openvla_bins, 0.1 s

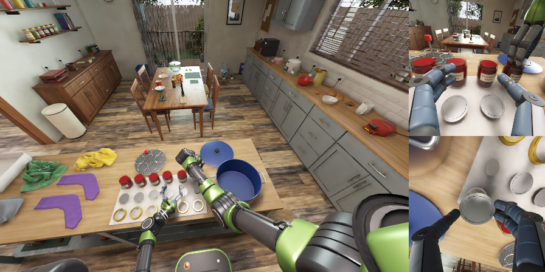R -56 242 939, -1 71 71, -79 43 -44, 60, tips 0 -39 145, 12 39 147, -12 38 147. L -200 326 860, 0 -61 79, 100 0 0, 75, tips 0 47 146, 12 -46 147, -12 -46 147. Base. Camera 1834, 0 -70 -71

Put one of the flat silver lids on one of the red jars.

128 129 129 128 128 128 92 128 128 128 128 128 128 128 128 128 128 128 128 128 128 128 153 128 128 128 128 128 128 128 128 128 128 128 128
